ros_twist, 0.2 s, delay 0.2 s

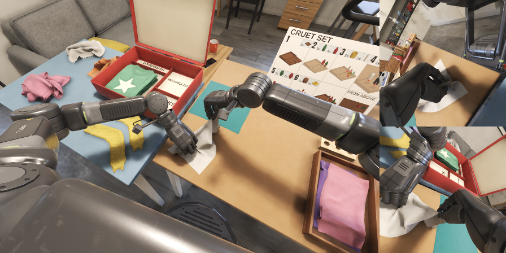R 460 82 105, 0 0 -100, 41 91 0, 0, tips 14 42 125, 22 52 126, 3 50 127, -13 47 122, -28 49 109. L 339 156 13, 14 -10 -98, 51 86 -2, 4, tips 16 -41 121, 20 -57 123, 4 -63 124, -13 -61 122, -28 -63 109. Base. Head 20 54. Camera 80 27 608, 51 20 -84, 34 -94 -1

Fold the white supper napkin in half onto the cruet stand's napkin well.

right_twist: {linear: {x: 0.000, y: 0.000, z: 0.000}, angular: {x: 0.00, y: 0.00, z: 0.00}}
right_gripper: {position: 0.000}
right_thumb: {thumb_x: 0.000, thumb_y: 0.000, thumb_z: 0.000}
right_index: {index_x: 0.000, index_y: 0.000, index_z: 0.000}
right_middle: {middle_x: 0.000, middle_y: 0.000, middle_z: 0.000}
right_ring: {ring_x: 0.000, ring_y: 0.000, ring_z: 0.000}
right_little: {little_x: 0.000, little_y: 0.000, little_z: 0.000}
left_twist: {linear: {x: -0.005, y: -0.010, z: -0.004}, angular: {x: 0.00, y: 0.00, z: 0.00}}
left_gripper: {position: 0.000}
left_thumb: {thumb_x: 0.005, thumb_y: -0.010, thumb_z: -0.005}
left_index: {index_x: 0.000, index_y: 0.007, index_z: -0.005}
left_middle: {middle_x: 0.000, middle_y: 0.010, middle_z: -0.001}
left_ring: {ring_x: 0.000, ring_y: 0.000, ring_z: 0.000}
left_little: {little_x: 0.000, little_y: 0.005, little_z: 0.000}
cmd_vel: {linear: {x: 0.000, y: 0.000}, angular: {z: 0.00}}
head: {pan: 0.00, tilt: 0.00}
